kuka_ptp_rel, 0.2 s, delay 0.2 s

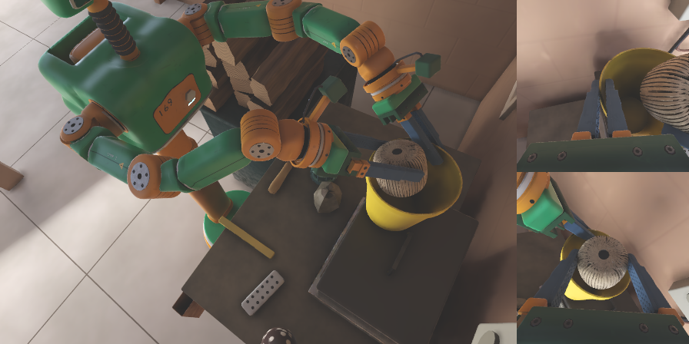R joints 96 3 -59 49 -115 55 -20, 602 56 435, 71 52 -47, 70 -58 41, 71. L joints 101 20 -84 44 -101 50 21, 652 130 383, 79 -20 -58, -17 -98 10, 8. Torso joints 942. Camera 608 -222 870, -37 30 -88, 81 57 -15

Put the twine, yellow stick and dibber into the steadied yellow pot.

R: PTP_REL {A1 -0.67, A2 -1.95, A3 -1.11, A4 -2.01, A5 -3.67, A6 -1.03, A7 9.48}
R: GRIP(65.4)
L: GRIP(5.3)
